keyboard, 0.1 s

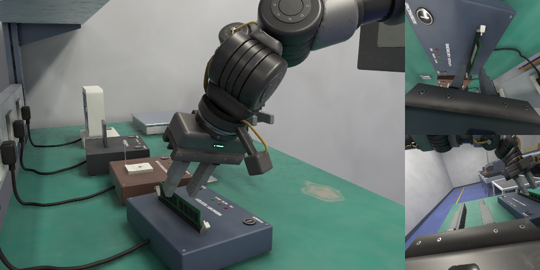R 121 144 762, 38 0 -92, -92 0 -38, 30. L -33 202 523, -42 85 33, -84 -22 -50, 30. Camera 294, 0 23 97, 100 1 0

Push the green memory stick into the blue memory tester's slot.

L> d15 r7 w5
